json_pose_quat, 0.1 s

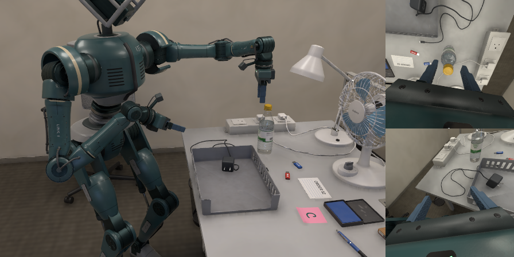R 262 91 916, 19 84 -50, 98 -21 0, 95. L 492 368 1001, 1 1 -100, -58 81 0, 55. Camera 1067 -798 1443, -57 71 -41, 78 62 -1
{"right": {"position": [0.262, 0.091, 0.916], "rotation": [0.312, -0.675, -0.543, -0.389], "gripper": 0.095}, "left": {"position": [0.492, 0.368, 1.001], "rotation": [0.005, -0.305, 0.952, 0.002], "gripper": 0.055}}

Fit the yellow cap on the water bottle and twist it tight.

{"right": {"rotation": [0.312, -0.675, -0.543, -0.390]}, "left": {"position": [0.453, 0.341, 1.012], "rotation": [0.026, -0.305, 0.952, 0.010]}}
